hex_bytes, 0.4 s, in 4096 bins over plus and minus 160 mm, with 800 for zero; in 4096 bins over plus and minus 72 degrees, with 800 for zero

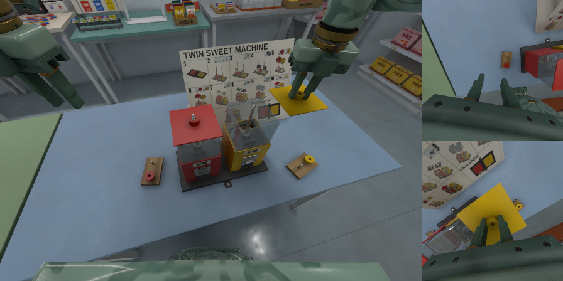R 232 255 337, 0 100 1, 99 0 -12, 23. L -288 199 243, 1 100 0, 99 -1 -14, 36. Base. Head 0 54. Camera 498, 0 81 59, 100 0 0

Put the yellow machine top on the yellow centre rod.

5D74085417F77F9816E0E800800800800800800AB7800800800800800
